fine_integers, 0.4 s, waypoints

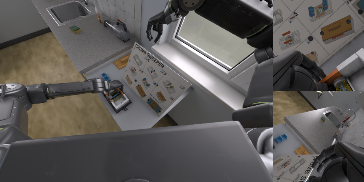R 521 -118 381, 0 0 -100, 76 64 0, 14, tips 13 26 104, 20 52 105, 5 53 105, -9 34 55, -18 33 50. L 451 83 51, 5 -7 -100, -62 78 -8, 4, tips 13 -30 105, 20 -47 106, 6 -48 106, -9 -36 47, -18 -35 43. Base. Head -5 62. Camera 118 -6 651, 47 -4 -88, -9 -100 0
52086,-11805,38060,-13239,-28470,-4,1357,1289,2631,10409,1995,5227,10495,534,5268,10483,-850,3409,5540,-1814,3301,4998,45147,8267,5143,-10231,29420,-1249,440,1253,-3032,10480,1998,-4661,10633,562,-4802,10552,-885,-3572,4682,-1836,-3520,4265,0,0,0,-870,10800

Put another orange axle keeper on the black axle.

52101,-11782,38081,-13215,-28475,28,1369,1300,2695,10412,1994,5232,10494,463,5272,10483,-856,3427,5390,-1773,3305,4981,45135,8292,4996,-10240,29425,-1236,1497,1245,-2386,10429,1961,-5421,10580,576,-5449,10497,-808,-3502,4735,-1798,-3521,4256,1,3,-1,-779,10654
